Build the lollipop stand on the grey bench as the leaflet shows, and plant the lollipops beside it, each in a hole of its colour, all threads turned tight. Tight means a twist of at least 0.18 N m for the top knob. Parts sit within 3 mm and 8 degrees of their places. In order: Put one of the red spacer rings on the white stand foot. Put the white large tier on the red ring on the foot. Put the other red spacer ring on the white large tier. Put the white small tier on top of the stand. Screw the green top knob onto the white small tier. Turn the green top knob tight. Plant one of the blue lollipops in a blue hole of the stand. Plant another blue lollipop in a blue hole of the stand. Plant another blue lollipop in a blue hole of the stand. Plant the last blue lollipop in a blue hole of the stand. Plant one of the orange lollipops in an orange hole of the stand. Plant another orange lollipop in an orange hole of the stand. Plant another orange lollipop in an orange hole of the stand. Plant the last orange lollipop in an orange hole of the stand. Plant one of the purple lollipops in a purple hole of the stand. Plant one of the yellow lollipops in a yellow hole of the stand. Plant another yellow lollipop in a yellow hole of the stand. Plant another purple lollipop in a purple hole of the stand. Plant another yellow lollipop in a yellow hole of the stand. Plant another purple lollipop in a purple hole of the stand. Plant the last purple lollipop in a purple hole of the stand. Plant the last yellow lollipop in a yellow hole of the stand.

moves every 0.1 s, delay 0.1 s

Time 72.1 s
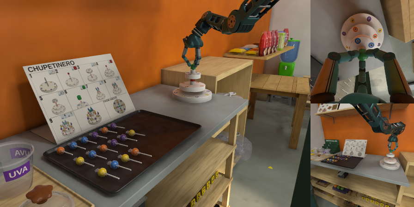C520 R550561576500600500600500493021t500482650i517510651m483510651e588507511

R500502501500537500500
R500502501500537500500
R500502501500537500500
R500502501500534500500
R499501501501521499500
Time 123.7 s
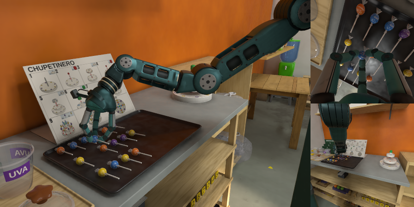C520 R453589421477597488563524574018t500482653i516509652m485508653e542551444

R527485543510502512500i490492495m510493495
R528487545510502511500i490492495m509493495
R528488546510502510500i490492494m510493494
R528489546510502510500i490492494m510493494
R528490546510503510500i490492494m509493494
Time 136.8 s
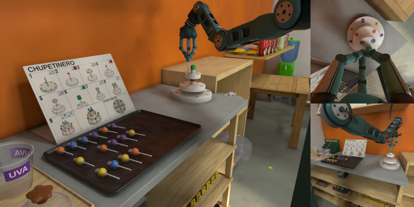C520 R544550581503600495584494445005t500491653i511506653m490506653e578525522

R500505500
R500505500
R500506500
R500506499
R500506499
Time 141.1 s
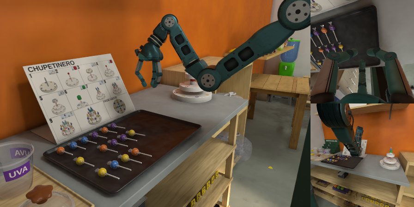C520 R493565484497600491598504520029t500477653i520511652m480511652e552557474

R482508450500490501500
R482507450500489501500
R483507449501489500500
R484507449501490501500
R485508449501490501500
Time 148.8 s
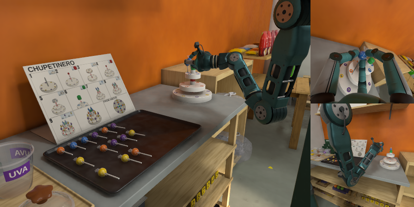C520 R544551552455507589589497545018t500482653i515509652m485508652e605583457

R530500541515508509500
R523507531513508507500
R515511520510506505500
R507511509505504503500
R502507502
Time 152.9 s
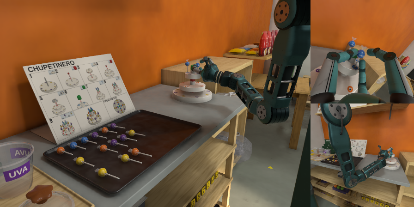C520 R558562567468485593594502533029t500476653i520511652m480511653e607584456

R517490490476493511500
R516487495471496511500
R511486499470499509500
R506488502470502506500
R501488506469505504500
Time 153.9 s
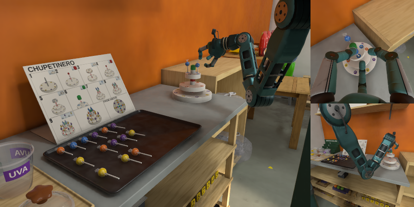C520 R564553567469566569588548494035t500474653i522513652m478513653e603575485

R488492509468518496500
R488494507469518495500
R488497505470518494500
R489501504472517493500
R492506503477514494500
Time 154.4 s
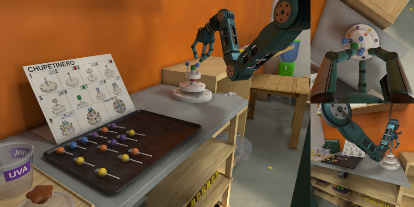C520 R559551570489595530581526448035t500474653i522513652m478513653e589553510

R496510502484510495500
R499510501492505497500
R500507500t500505500i497498500m503498500
R500504500t500506500i496498500m505497500
Rt500506499i496498500
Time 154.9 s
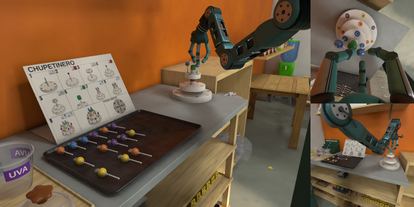C520 R557555571501600499571499429035t500474653i522513652m478513653e584545515

Rt500506500i496498500m505497500
Rt500506500i496498500m505497500
Rt500505500i496498500m505497500
Rt500506500i496497500m505497500
Rt500506500i496497500m505497500
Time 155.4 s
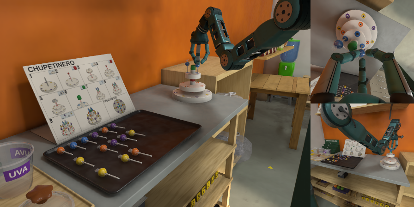C520 R556556571500600500571500429016t500485653i516509653m486508653e584545515

Rt500506500i495497500m505497500
Rt500502500i495497500m501499500
Rt500500499i495497500
Ri495497500
Ri495497500m501499499
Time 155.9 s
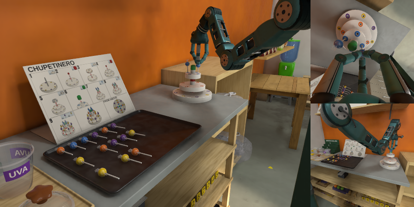C520 R556556571500600500571500429006t500489653i509505653m489507654e584545515

Rt500504498i497498497m505497497
Rt500506498i496498496m507496496
Rm507496497
Ri496498498
Rt500504498
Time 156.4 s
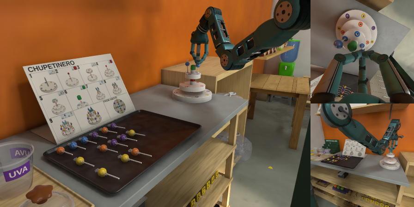C520 R557556571500600500571500429004t500490653i507504652m489506653e584545515

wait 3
R499501501
hold
Rt500505498i497499499
hold
hold
R500489501
R501476503500500501500
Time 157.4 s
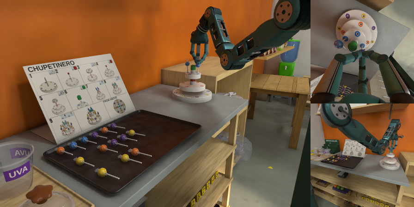C520 R556556571500600500571500429004t500490653i507504652m489506653e584545515

R504471517498495502500
R507475529496489503500
R502488527497490503500
R495501517498494502500
R494507507
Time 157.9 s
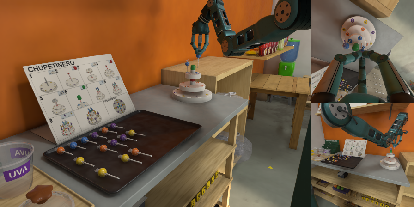C520 R558544579498600496577499437004t500490653i508504653m489506653e587530524

R497506501
hold
R500501500
Rm507497496
R500501500
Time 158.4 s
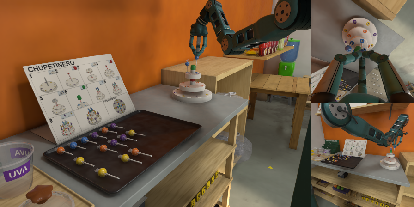C520 R556547582497600495579499439004t500490653i508504653m489506653e587529524

hold
hold
hold
hold
hold
R500499499
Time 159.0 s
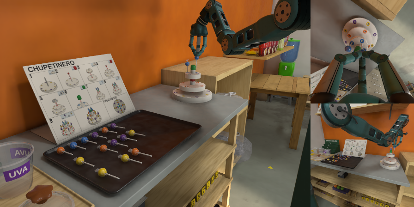C520 R556547582497600495579499439004t500490653i508504653m490506653e587530524

Rm507497496
Rm507497496
Rm507497496
Rm507497496
R501502501m507498497
R501504501m507498497
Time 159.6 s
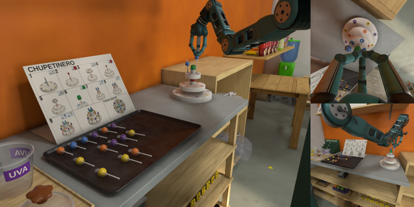C520 R556547581497600495579499439004t500490653i508504653m490506653e586530524

R501505501m507498497
R501505501m507498497
R501505502m507498497
R501505501m507498497
R500505501m507498497
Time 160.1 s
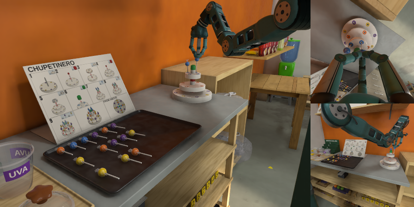C520 R557550582497600495579499439004t500490653i508504653m489506653e587531524

R499505500m507498497
R499506500m507498497
R500506500m507498497
R500506499m508498497
R500505500m508498497
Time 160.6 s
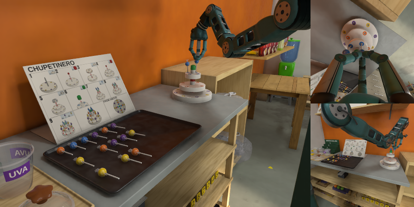C520 R557553582497600495579499439004t500490653i508504653m489506653e587533523

R500505500m508498496
R500506500m507498496
R500505500m507498496
Rm507498497
Rm507498497
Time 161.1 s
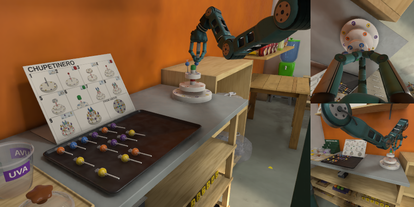C520 R557555582497600495579500439004t500490653i508504653m489506653e587534522

Rm507498497
Rm507498497
Rt500502499i498499499m504499498
Rt500501500i499500500m501500500
Rt500499500i501501500m499501500
Rt500498500i502501500m498501500
Rt500497500i503501500
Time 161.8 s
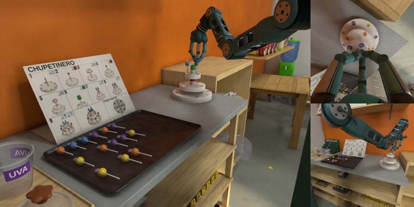C520 R557555582497600495579499439005t500489653i508505653m488507654e587534522

Rt500497500i503502500m498501500
Rt500493500i507504500m494503500
Rm496502500
Rm498501499
hold
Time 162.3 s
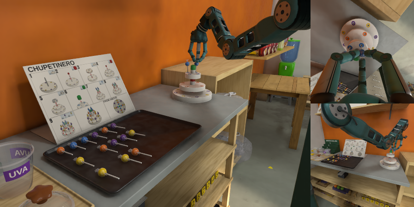C520 R557555582497600495579499439016t500483653i513507653m485509653e587534522

hold
hold
R498492500500498500500t500496499i504502500m496502500
R496479501500496499500
R484474504500492499500
R465481507500485500500t500499500
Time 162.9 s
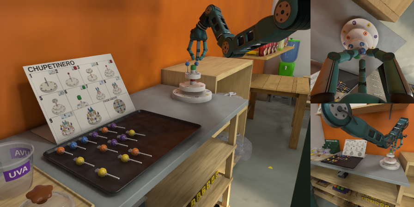C520 R556553582497600495581499441024t500479653i517510653m482510652e587531523

R452495505500481501500
R448510499501481501500
R453523490501481501500
R460532482502481501500
R467536476503481501500
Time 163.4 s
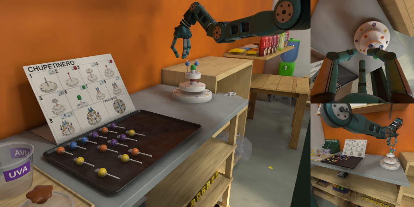C520 R533551583499600494595499470029t500477652i520511653m480511652e575517524

R472537470503480501500
R476535468503480501500
R479533469503482501500
R483526475502486500500
R488518484500490499500
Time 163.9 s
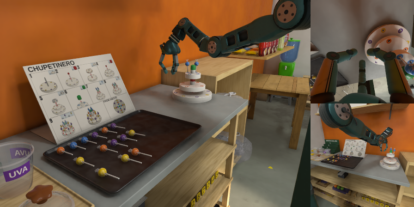C520 R518570568499600500600501506029t500477652i520511653m480511652e569533515

R493509492500495499500
R498503498500498500500
R500501500
hold
hold
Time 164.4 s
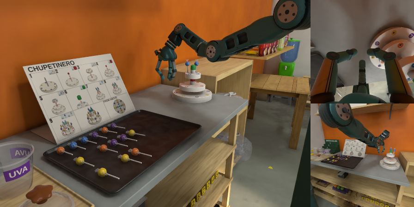C520 R515575563500600500599500516029t500477652i520511653m480511652e567535512

B496500500
B485500500
B470500500
B457500500
B447500499
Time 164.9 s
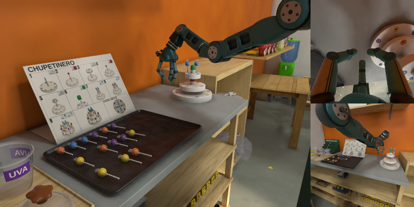C520 R516576560500600500599500516029t500477652i520511653m480511652e570535507

B444500499
B446500499
B453500500
B464500500
B479500500
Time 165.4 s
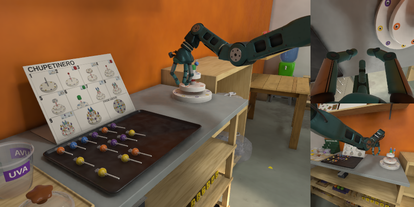C520 R534575534500600500599500515029t500477652i520511653m480511652e585535483

B493500502
B500500510
B502500522
R499500500 B501500535
R499498497 B500500547
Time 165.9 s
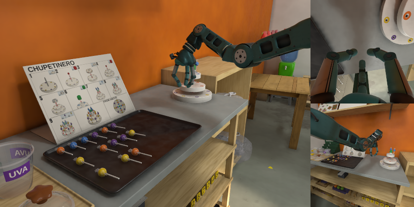C520 R532576527500600500598500518029t500477652i520511653m480511652e586535477

B499500556
B500500564
R499500500 B500500570
B500500575
R500500499 B500500577
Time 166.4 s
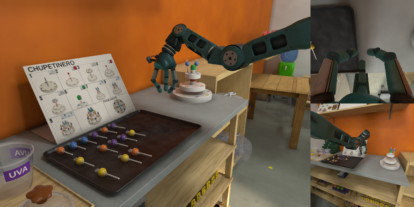C520 R507575500500600500592500539029t500477652i520511653m480511652e570535464

B500500578
B500500576
B500500572
B500500566
B500500559
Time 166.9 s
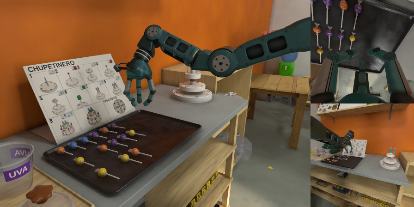C520 R483575458500600500577500563029t500477652i520511653m480511652e554535440

B500500550
R501500501 B500500539
B500500527
R500500502 B500500515
R500500502 B503500505
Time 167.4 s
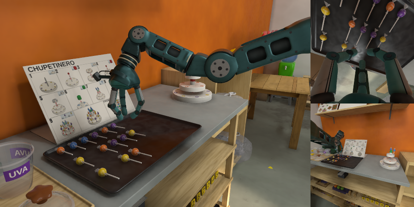C520 R475575430500600500565500576029t500477652i520511653m480511652e548535425

B514500500
B529500499
B543500499
B552500499
B556500500
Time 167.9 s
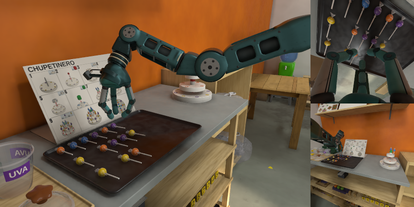C520 R465575432499600500565500576029t500477652i520511653m480511652e537535428

B554500500
R502498500 B546500500
B533500500
B517500500
hold
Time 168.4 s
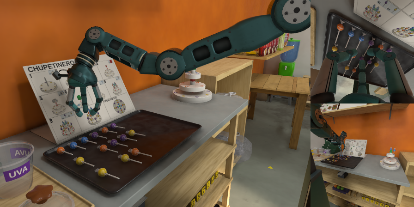C520 R439576440500600500565500576029t500477652i520511653m480511652e512535435

hold
hold
hold
hold
hold
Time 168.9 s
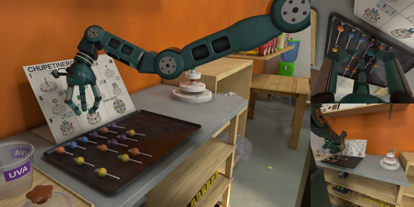C520 R439575440500600500565500576029t500477652i520511653m480511652e511535436

hold
hold
hold
R499503500499500500500
R498515501496499503500
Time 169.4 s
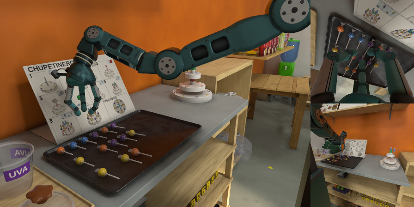C520 R439575440500600500565500576029t500477652i520511653m480511652e511535436

R498525502493499505500
R499524502493499505500
R500515501495499503500
R500507500
hold
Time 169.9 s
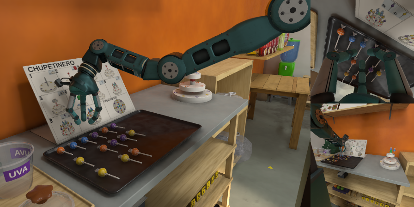C520 R438584441494599491563511577029t500477652i520511653m480511652e514539438

R500500500500500501500
hold
hold
R500500500
R500504499e499504500
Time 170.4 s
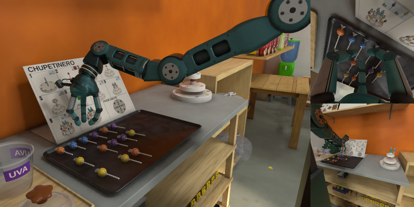C520 R438585441493599490563512577029t500477652i520511653m480511652e515540438

R500511499e499510500
R500514500e499514500
R500510500e499511500
hold
R500500500
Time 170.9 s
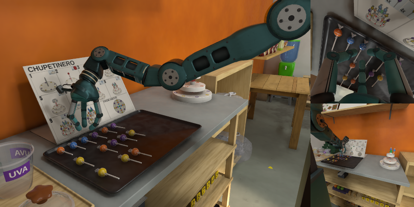C520 R438590440493599490563512577029t500477652i520511653m480511652e515545438

hold
hold
R498512499500502500500
R496523499500504500500
R496525498
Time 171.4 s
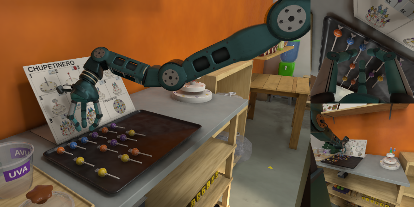C520 R437592440493599490564512576029t500477652i520511653m480511652e515545438

R497521498
R499515499
R500509499
hold
R500501500
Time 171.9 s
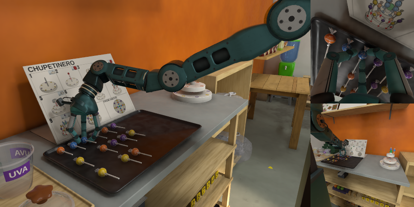C520 R436602440493599490566512574029t500477652i520511653m480511652e515545437

Rt500502500i497498500m502499500
Rt500508500i495497500m507496500
R500500500t500510500m504498500
Rt500505500i495497500m505497500
Rt500502499i498499499m502499499
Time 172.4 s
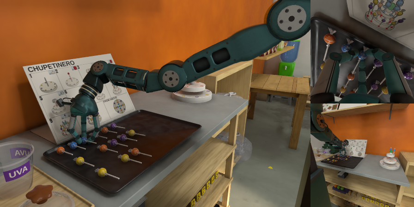C520 R436602439492599490566512574021t500482653i517510653m484509653e515545437

Rt500505497i493496496m507496496
Rt500509496i489494494m510494495
Rt500511495i488493493m512493494
hold
Ri489493494
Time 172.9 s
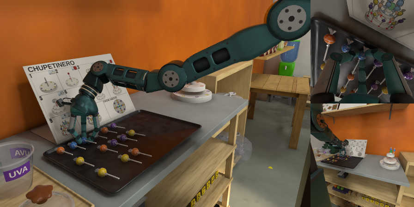C520 R436602439492599490566512574019t500482653i515509653m485509652e515545437

Rt500510496m510494495
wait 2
R501482502501500501500
R504465505503500502500
R512465515506501506500
R521474525510502509500
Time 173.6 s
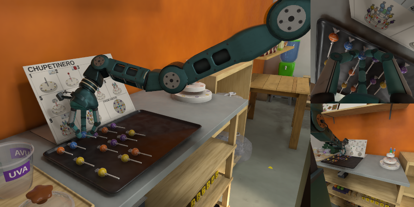C520 R436597440491599492565512575018t500482653i515509652m485509652e516547437

R528479532512503510500
R531481537512503510500
R533484540512503510500
R534486541511503509500
R534488541511504509500
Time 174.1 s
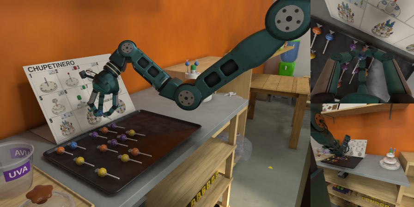C520 R451582458472595513567509574018t500482653i515509652m485509652e530563440

R534488541512504509500
R535489541512504508500
R535489540511504508500t500510495i490493495m510493495
R535490540511504508500
R535489539511504508500
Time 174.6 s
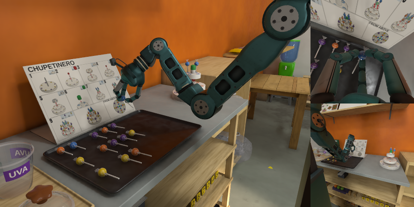C520 R467576479460585533570506571018t500482653i515509652m485509652e545572444

R536489539512505508500
R536489539512505508500
R536489538512506507500i490493495m510493495
R536488538512506507500i490493495m510493495
R537487537512506507500i490493495m510493495
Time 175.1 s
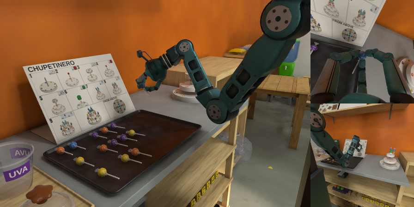C520 R488569503451567555576503565018t500482652i515509652m485509652e559578446

R537487537512506507500i490492495m510493495
R537488537512506507500i490492495m510493495
R537488537511507506500i490492495m510493495
R537487536511507506500i490492495m510493495
R537487536512507507500i490492495m510493495
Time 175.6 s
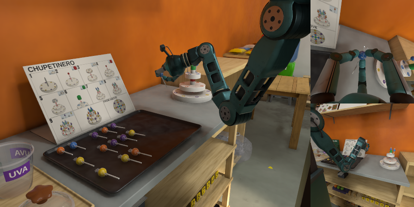C520 R508561523450547573583500556018t500482652i515509653m485509652e571580448

R538488536512507507500i490492495m510493495
R538488536512507507500i490492494m510492494
R538489536513507507500i490492494m510492494
R538490536513508507500i490492494m509492494
R539490535513509507500i490492494m509492495
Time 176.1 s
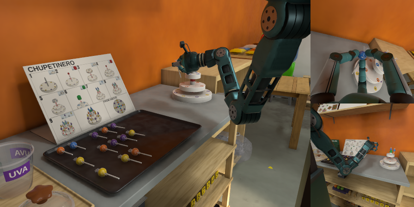C520 R529554543456523587589500546018t500482652i515509653m485509652e579581450

R539491535513509507500i490492494m509492495
R539495535514509508500i490492494m509492495
R539498535516510509500i490492494m509492495
R533504530515511508500i490492494m509492495
R523511520511509506500i490492494m509492495
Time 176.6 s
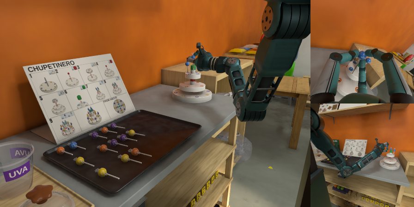C520 R551550563470493595595504531018t500482652i515509652m485509652e585580453

R512512510507506503500i490492494m509492495
R504509503503503501500i491492495m509492495
R500505500i491492495m509492495
R499502500i491492495m509492495
R499501500i491492494m509492495
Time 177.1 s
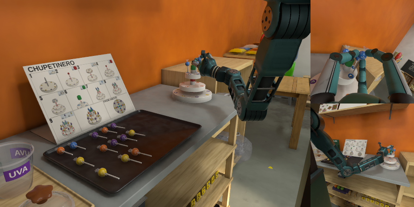C520 R558554569479481596597507522018t500482652i515509652m485509652e586579453

Ri491492494m509492495
Ri491492494m509492495
Ri491492495m509492495
Ri491492495m509492495
R500501500i491492495m509492495
R500503500i491492495m509492495
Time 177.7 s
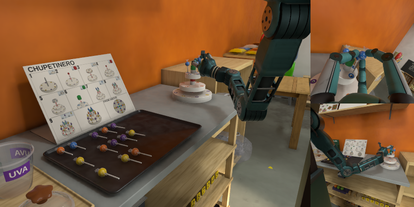C520 R557554569479481596597507522018t500482652i515509652m485509652e586579453

R500505500i491492495m509492495
R500506499i491492495m509492495
R500506499i491492495m509492495
R500505500i491492495m509492495
R500505500i491492495m509492495
